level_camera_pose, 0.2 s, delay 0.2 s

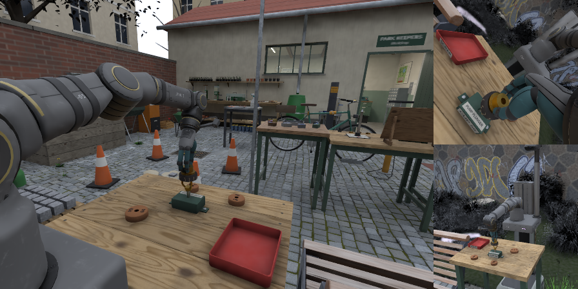R -83 226 599, 0 100 1, -22 0 -97, 26, tips 13 19 105, 18 58 106, 4 57 105. Base. Camera 361, 0 25 97, 100 -2 0
R479556400500600501478500403026t500500500i500500500m500500500 B500500500

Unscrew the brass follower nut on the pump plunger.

R480556400500600500485500401008t503525492i499486495m500495497
